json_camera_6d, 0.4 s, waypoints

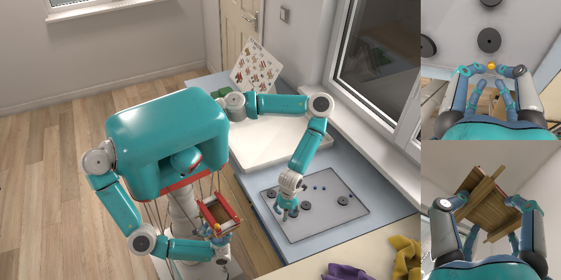R 26 256 1046, -7 -73 -68, 48 57 -67, 93, tips 0 -53 123, 39 0 123, 0 53 123, -41 0 124. L 307 300 1336, 7 73 68, 97 10 -21, 27, tips 0 20 123, 20 0 123, 0 -20 123, -20 0 123. Base. Camera 1203, -6 -73 -68
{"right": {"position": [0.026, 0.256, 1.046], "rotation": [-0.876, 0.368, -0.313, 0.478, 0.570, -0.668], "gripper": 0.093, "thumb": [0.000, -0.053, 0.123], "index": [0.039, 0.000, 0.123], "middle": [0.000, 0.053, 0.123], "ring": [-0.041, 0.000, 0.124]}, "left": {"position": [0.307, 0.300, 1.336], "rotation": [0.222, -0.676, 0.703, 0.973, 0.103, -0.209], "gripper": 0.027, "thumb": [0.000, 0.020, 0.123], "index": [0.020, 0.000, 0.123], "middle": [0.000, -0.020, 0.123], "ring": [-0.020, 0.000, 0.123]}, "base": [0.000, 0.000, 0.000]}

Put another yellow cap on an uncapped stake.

{"right": {"position": [0.026, 0.256, 1.046], "rotation": [-0.876, 0.368, -0.313, 0.478, 0.570, -0.668], "gripper": 0.078, "thumb": [0.000, -0.014, 0.115], "index": [-0.010, 0.006, 0.092], "middle": [0.000, -0.001, 0.102], "ring": [0.009, 0.006, 0.094]}, "left": {"position": [0.309, 0.328, 1.362], "rotation": [0.223, -0.676, 0.703, 0.972, 0.103, -0.209], "gripper": 0.027, "thumb": [0.000, 0.019, 0.123], "index": [0.020, 0.000, 0.123], "middle": [0.000, -0.020, 0.123], "ring": [-0.020, 0.000, 0.123]}, "base": [0.000, 0.000, 0.000]}
